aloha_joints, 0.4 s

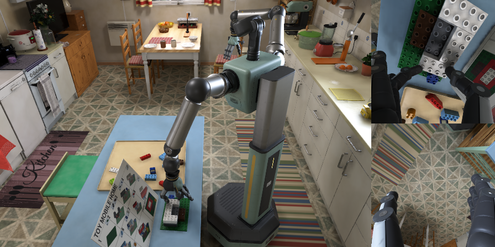R joints -29 138 29 95 -75 40 35, 528 -393 394, 0 0 -100, 0 100 0, 126, tips 0 -75 145, 23 74 147, 0 74 147, -23 74 147. L joints 44 129 -122 105 -17 12 -50, -39 661 69, 0 2 -100, 43 90 1, 40, tips 0 31 144, 23 -86 142, 0 -27 144, -23 -78 145. Torso joints 786. Base. Camera -769 1164 1112, 64 -52 -56, -65 -76 -3
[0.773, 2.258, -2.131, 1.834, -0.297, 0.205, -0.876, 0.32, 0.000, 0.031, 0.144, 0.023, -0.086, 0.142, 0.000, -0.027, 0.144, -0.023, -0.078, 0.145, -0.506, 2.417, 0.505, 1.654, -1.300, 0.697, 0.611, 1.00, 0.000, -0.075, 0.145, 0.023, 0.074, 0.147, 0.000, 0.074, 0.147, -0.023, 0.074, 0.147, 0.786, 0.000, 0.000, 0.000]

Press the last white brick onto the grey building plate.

[0.759, 2.266, -2.114, 1.840, -0.303, 0.220, -0.877, 0.20, 0.000, 0.021, 0.142, 0.023, -0.087, 0.141, 0.000, -0.014, 0.142, -0.023, -0.078, 0.145, -0.504, 2.420, 0.504, 1.650, -1.303, 0.701, 0.609, 1.00, 0.000, -0.075, 0.145, 0.023, 0.074, 0.147, 0.000, 0.074, 0.147, -0.023, 0.074, 0.147, 0.784, 0.000, 0.000, 0.000]
